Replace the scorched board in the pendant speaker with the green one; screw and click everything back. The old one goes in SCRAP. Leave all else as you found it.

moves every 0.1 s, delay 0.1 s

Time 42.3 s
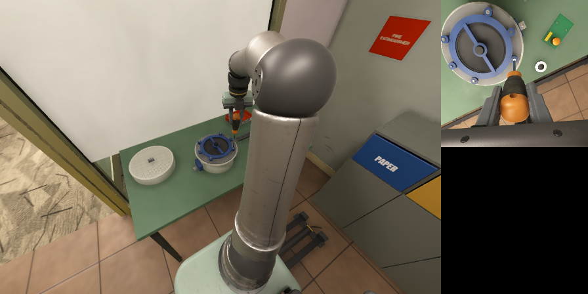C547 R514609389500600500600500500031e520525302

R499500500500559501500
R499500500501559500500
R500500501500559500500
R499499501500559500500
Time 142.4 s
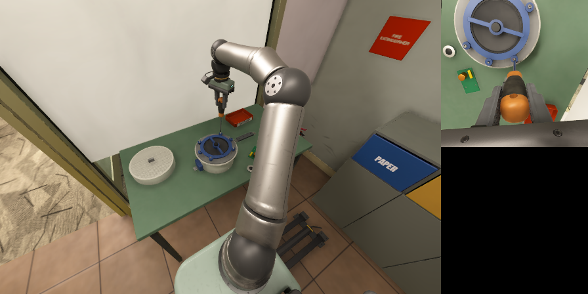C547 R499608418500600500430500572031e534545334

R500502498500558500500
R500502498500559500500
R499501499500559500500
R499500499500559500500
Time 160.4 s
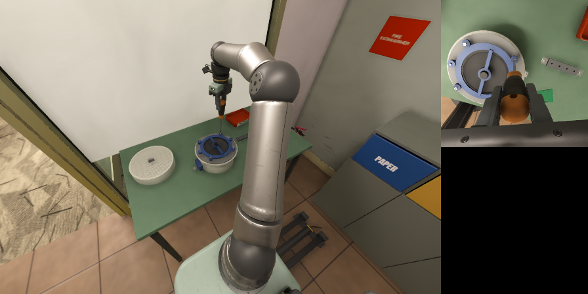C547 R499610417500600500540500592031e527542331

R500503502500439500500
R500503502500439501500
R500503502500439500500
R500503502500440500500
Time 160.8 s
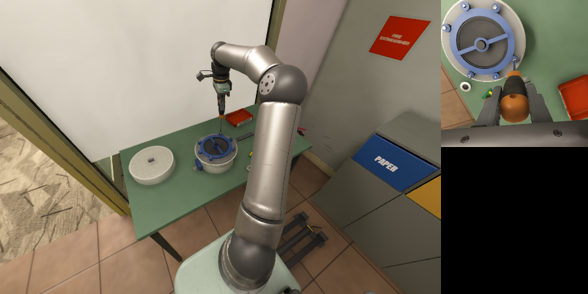C547 R499610417500600500463500593031e532544333

R499503501500440500500e516511508
R499503501500444501500
R500503501500464501500
hold
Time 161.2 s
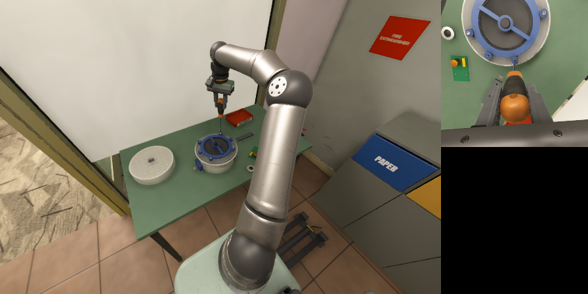C547 R499610418500600500403500526031e538548336

R500503500500497500500
hold
R500502501500503501500
R501496500500524501500
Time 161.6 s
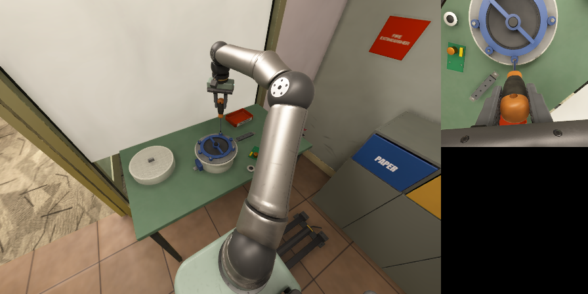C547 R499610418500600500402500522031e538548336

R501492500500546500500
R500493499500556500500
R500499499500559500500
R501502499500559500500
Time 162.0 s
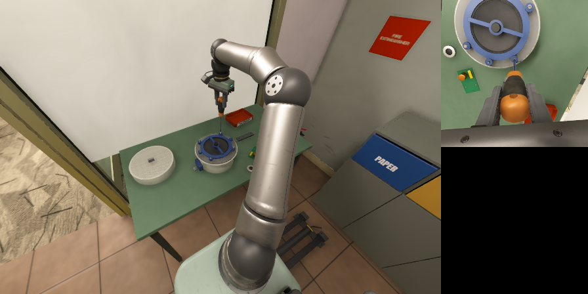C547 R499608418500600500430500572031e534545334

R500501499500559500500e491494495
R500501498500558500500
R500501499500559500500
R499500499500559500500
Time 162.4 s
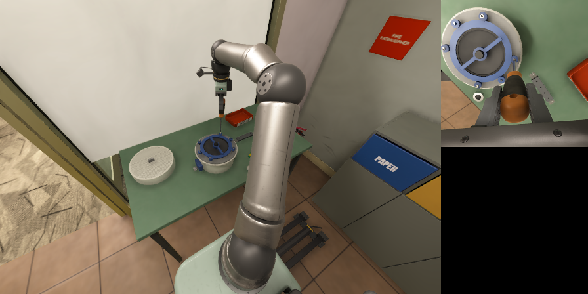C547 R499609417500600500512500599031e529542332

R499500499500559500500
R499500499500559500500
R499500500500559500500
R499500500500559500500e492498498
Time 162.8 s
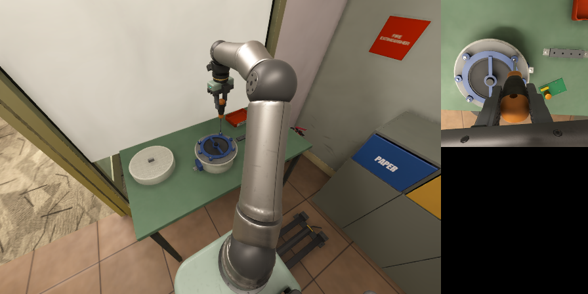C547 R499609417500600500585500552031e523540330

R498500500500558500500
R499500500500558500500
R498500501500559501500
R499499501501559500500
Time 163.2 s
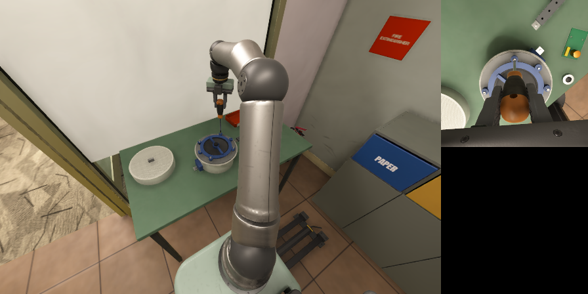C547 R498609417500600500590500456031e517539329

R500499501500559500500
R499500501500559500500
R500501501500559500500
R500503501500559500500e493501500
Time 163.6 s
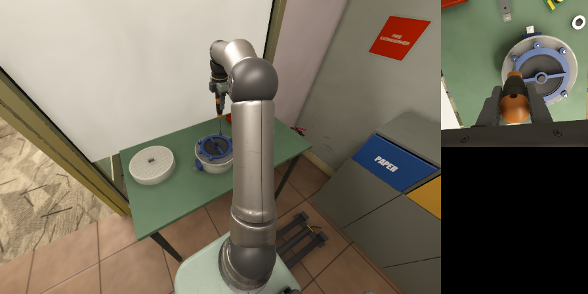C547 R498609417500600500521500402031e512539329

R501505501500550500500
R501504500500509500500
R499502499500465500500
R500502499500445500500
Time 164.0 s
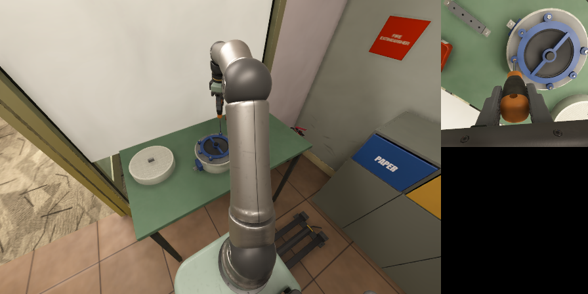C547 R498610418500600500483500401031e512539329

R500502499500440500500
R500502499500439500500
R501503499500440500500
R501503500500440500500e515501502
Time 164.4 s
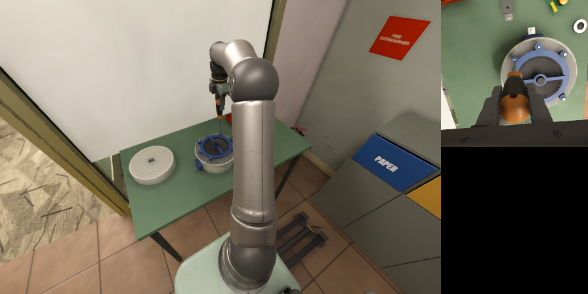C547 R498610417500600500565500424031e516539329

R501502500500439500500
R501503500500439500500
R501503500500439500500
R501503501500440500500
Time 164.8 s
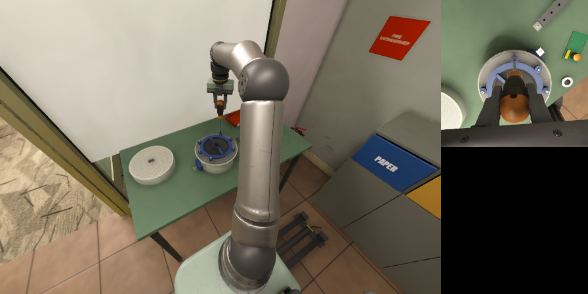C547 R498610417500600500600500504031e521540330

R501503501500440500500
R501503501500439500500e516505503
R501503501500439500500
R502503501500440500500
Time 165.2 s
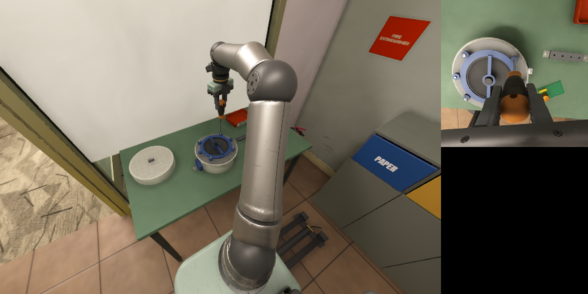C547 R499610417501600500559500581031e527541331

R501503501500440500500
R500503502500440500500
R500502502500439500500e516509507
R500502502500439500500
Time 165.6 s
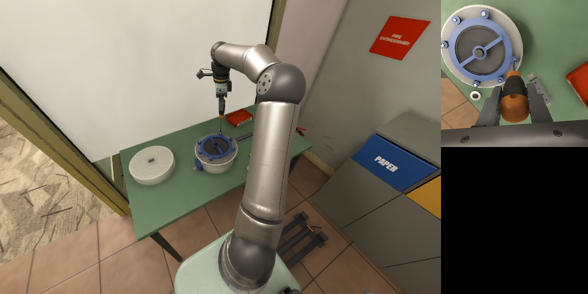C547 R499610417500600500485500599031e530543333

R500502502500440500500
R499502501500440500500
R499502501500443500500
R500502501500464501500
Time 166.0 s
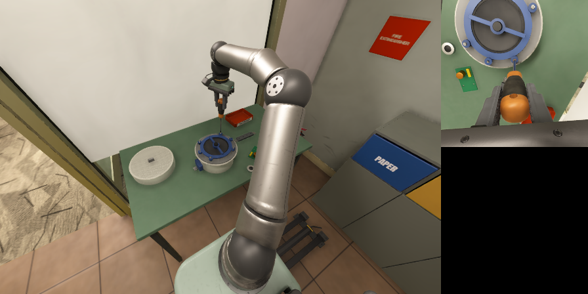C547 R499610418500600500409500541031e537548336

hold
hold
R500502500500499500500
R500501500
R500495500499501500500
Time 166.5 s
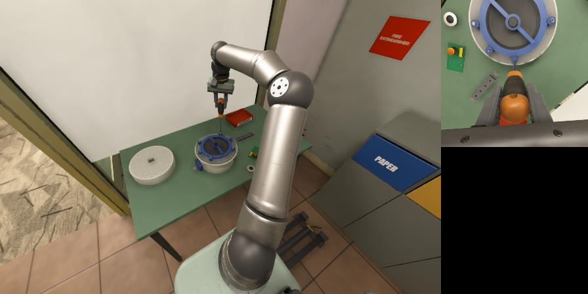C547 R499610418500600500402500521031e538548336

R501488500499506501500
R505481502497515501500
R513481505496523501500
R522492510496525502500e504509508
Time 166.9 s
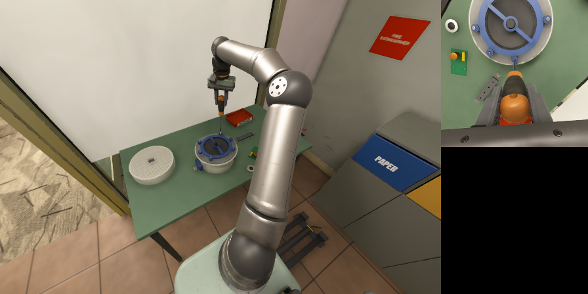C547 R500605418499600498406500533031e536548337

R531503513496526503500
R536511515495532504500
R536515517495538505500
R539518519496541507500
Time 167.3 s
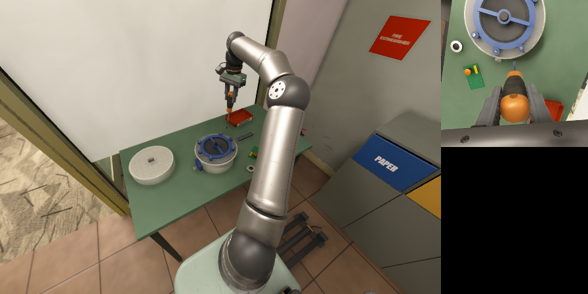C547 R512605423492599492428500569031e539553340

R542520520496541507500
R543520521497541507500
R542520522499541508500
R543520522501541508500
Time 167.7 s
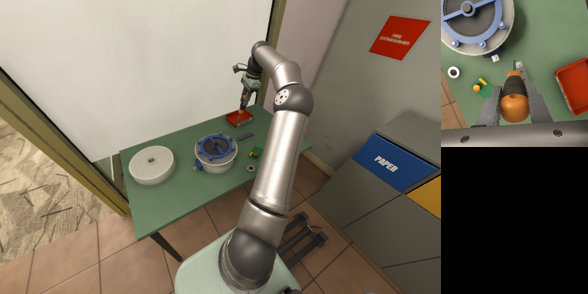C547 R532615433476597498491500600031e550562344

R544520523502542508500
R544519524503541507500
R545520524504541507500e521508494
R546520524505541506500e519507493
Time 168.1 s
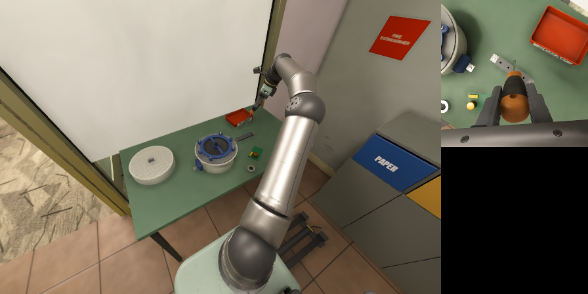C547 R549622442470594516545500590031e556566343

R547520523506541505500
R544519522506540504500
R541519520507537504500
R530519515506527502500
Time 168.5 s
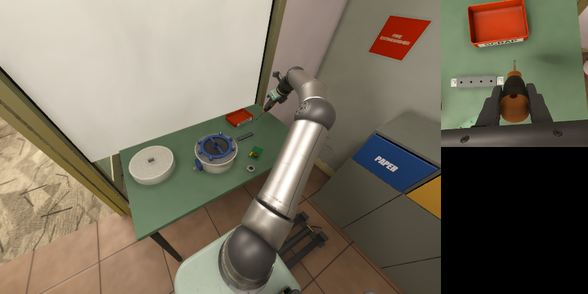C547 R572632453482589542592500540031e563568341

R518519508503515500500
R508519505501507500500
R504520502
R501518501
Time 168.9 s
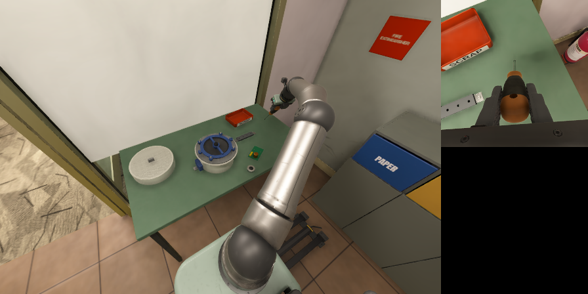C547 R580641457490587549598500519031e563571342

R499515500
R499508500
hold
hold
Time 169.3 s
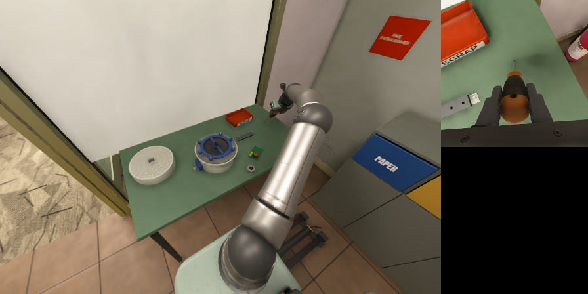C547 R579646457490587549598500520031e564573343

R501504494500500500507
R503509486
R505518477
R506527472
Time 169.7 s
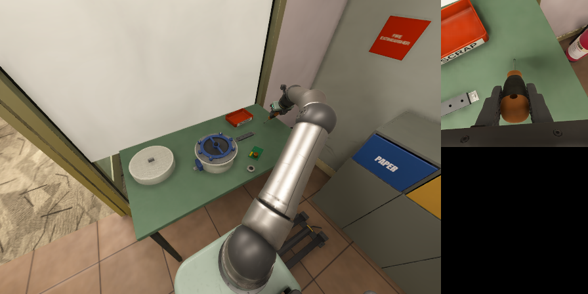C547 R580649453490586550598500520032e567569339

R506534472499500500507
R505536474
R504539478
R504538483
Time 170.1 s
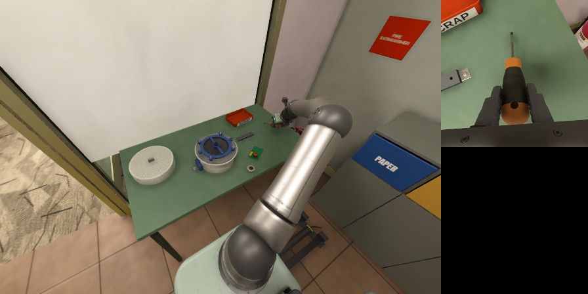C547 R582661442490586550598500520032e571569335

R503532489
R501525494499500499500
R500518497
R500514498499500500522
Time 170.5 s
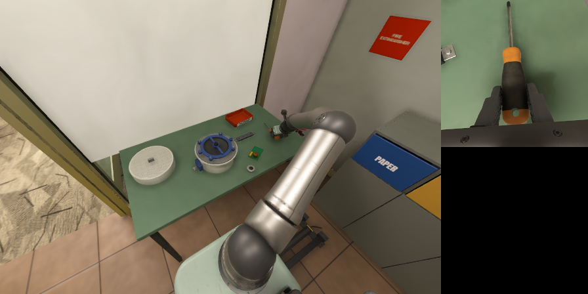C547 R584676437491586549598499520032e575574335

R500508498
R500502499500500500500
hold
hold
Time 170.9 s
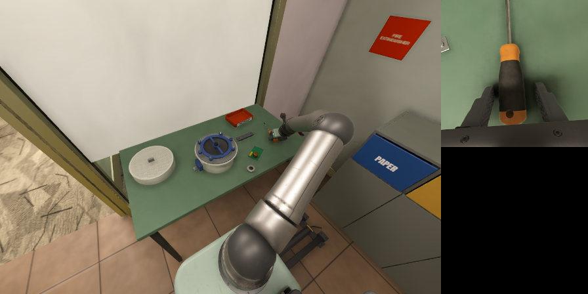C547 R583679436490587549598500520054e575575335

hold
R500493501
R500484500
R499472499499499500500
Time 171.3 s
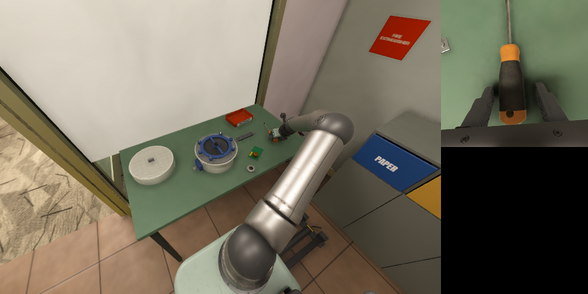C547 R583677436490587549598500520054e575573335

R495465497497498500500
R482464492495497499500
R469469486493496498500
R460476482493495498500
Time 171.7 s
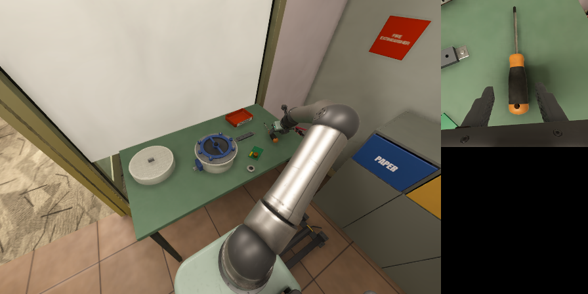C547 R578663434490589544597500523054e567561332

R456482480493495498500e475472493
R455484479492496498500e475475494
R454483480492496498500
R455484479493496498500
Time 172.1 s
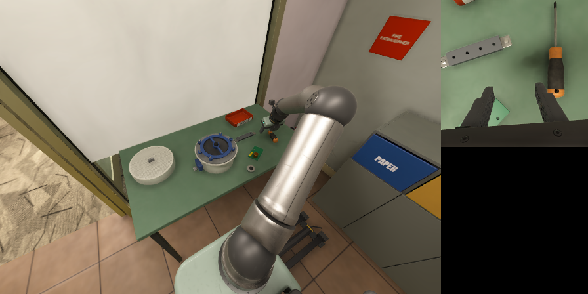C547 R559654425490594533596500530054e556550329

R455484479493495498500
R455484479493495498500
R454484480493496498500
R454487479493496497500
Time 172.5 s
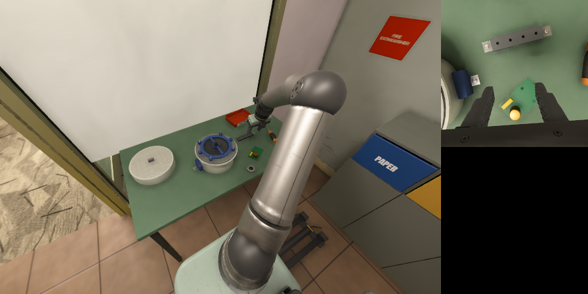C547 R539647416491597523593500536054e543541325

R453491479493495497500
R453496479493495497500
R453499479493496497500
R453500479493496497500
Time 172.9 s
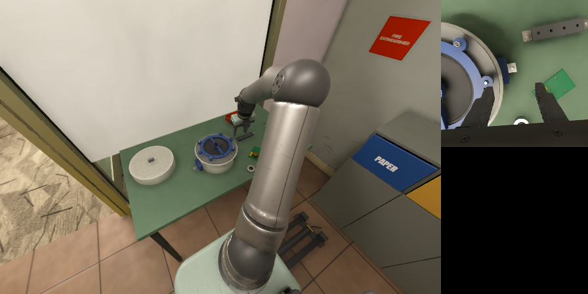C547 R518644407495599512591499542054e532537324

R453500478493496497500
R454501479494496497500e483500502
R459504481494496497500e486502505
R474513488496497499500
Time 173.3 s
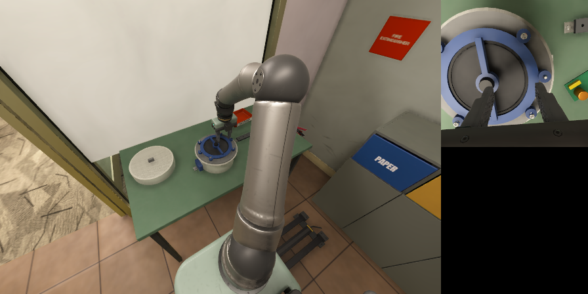C547 R498644398499600503588499548054e524537325

R488520495
R497520499
R499516500500500500500
R500508500
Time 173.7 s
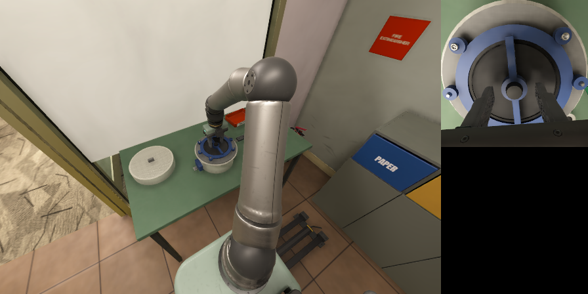C547 R492651395500600500587500549054e522539328

R500502500
R500500500
R500500500500500500460
R500500500500500500460
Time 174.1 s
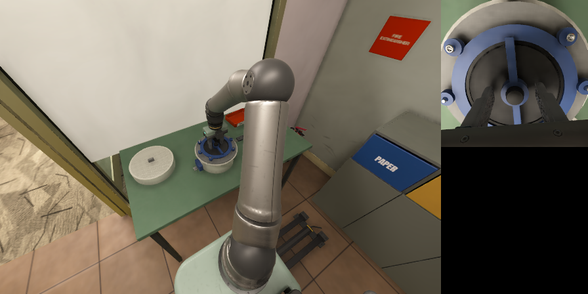C547 R492653395500600500587500549052e522540329

R500500500500500500460
R500500500500500500490
R500500500500500500490
R500500500500500500490
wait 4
R500499500
R500497500
R500495500
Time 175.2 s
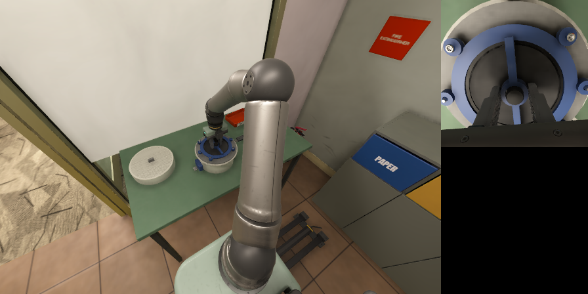C547 R492653395500600500587500549035e522540329

R500494500
R500493501
R500492500
hold
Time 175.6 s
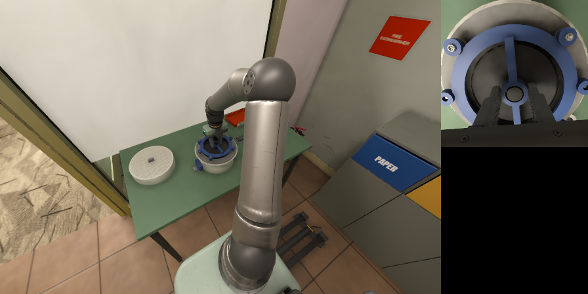C547 R492651395500600500587500549035e522539328

hold
hold
hold
R500492500
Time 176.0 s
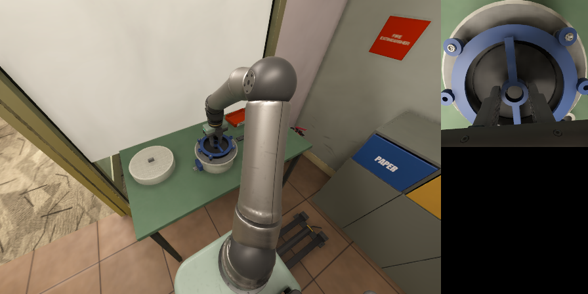C547 R492650395500600500587500549035e522538328

R499485499
R493479492
R486478484
R477484473
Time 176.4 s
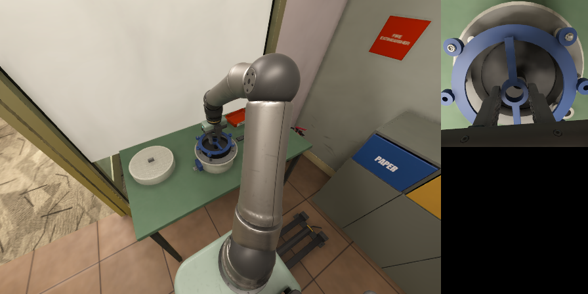C547 R490643393500600500587500549035e521536324

R470494464
R466500460
R465502460
R466503460
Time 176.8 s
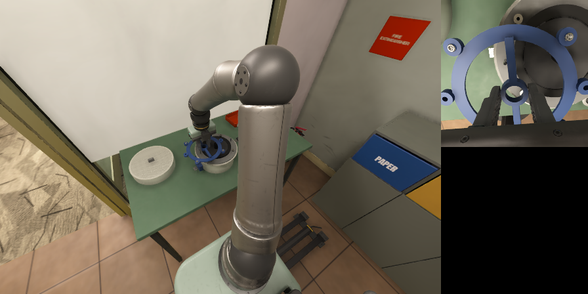C547 R475640375500600501587499549035e514529312

R466503460
R466503460
R466505460
R469516463e490501501
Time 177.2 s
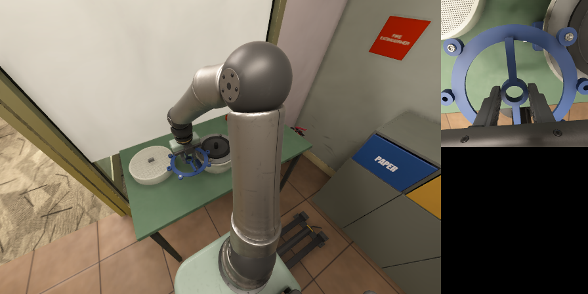C547 R462642360500600501587499549035e510527307

R473527468
R480538477
R485545483
R491549489
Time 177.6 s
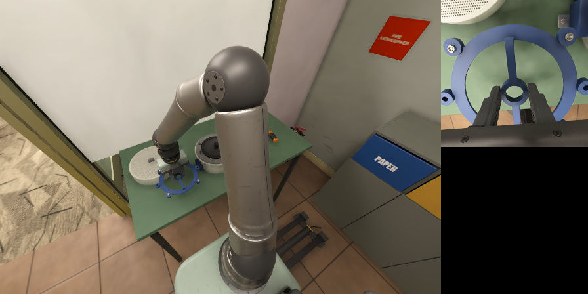C547 R451658347501600500587499549035e501531314

R495548494
R498539498
R500528500
R501518500
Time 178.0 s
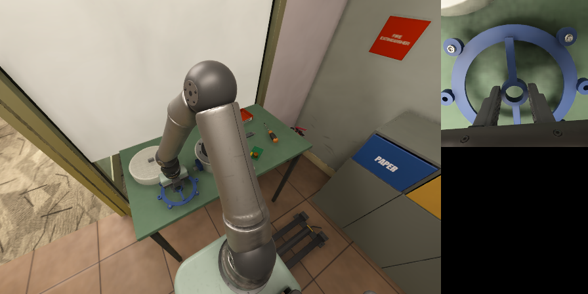C547 R449676345500600500587500549035e492540324

R500512500
R500509500
R500508500500500500519
R500505500
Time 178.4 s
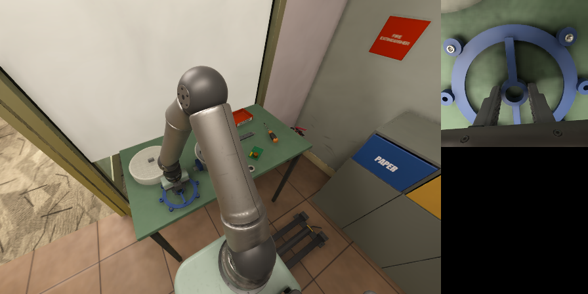C547 R449680345500600500587500549043e488542326

hold
hold
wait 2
R500493500
R501483501500500500486
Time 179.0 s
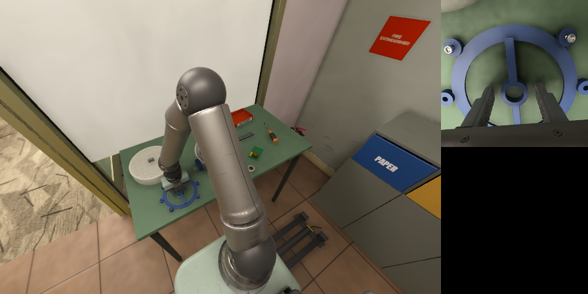C547 R449680345500600500587500549054e489542326

R504470505
R508460510
R515456518
R521458525
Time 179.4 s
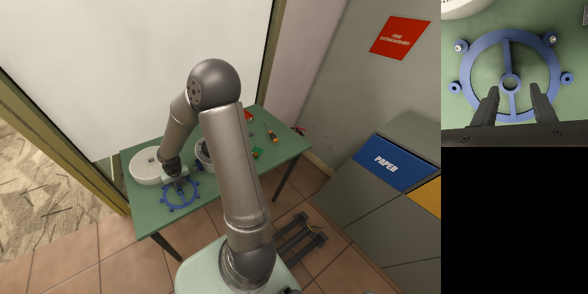C547 R452666348500600500587500550040e500534318

R525461529
R526464530
R528469533e522495493
R530476536
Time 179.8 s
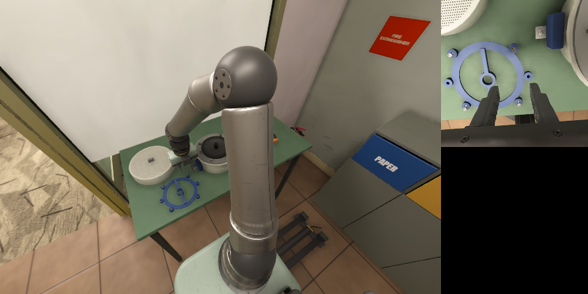C547 R461651359500600500587500549040e508530313

R533487539
R534496541
R536500542
R536501542
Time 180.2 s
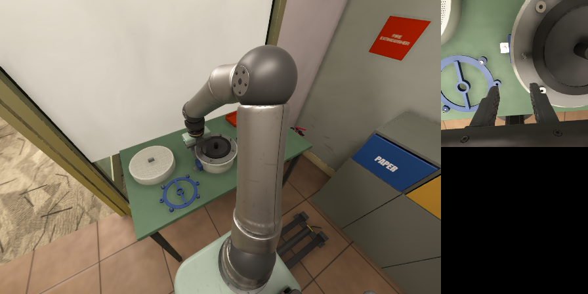C547 R478644378500600500587500550040e518532318

R534502539
R530506535
R519516522
R507524510
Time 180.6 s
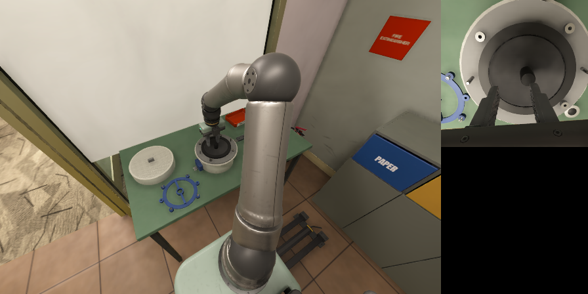C547 R490645393500600500587500550040e522536324

R501523502
R500517500e503507509
R500509499
hold
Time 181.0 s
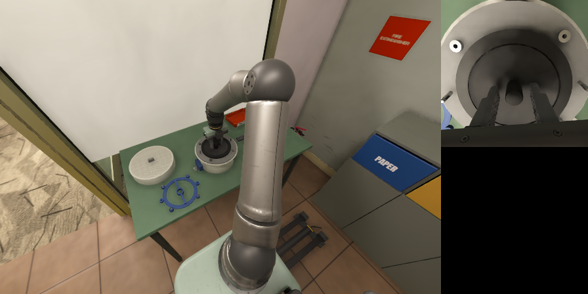C547 R492655395500600500587500549040e523541331

hold
R499500500500500500460
hold
R500500500
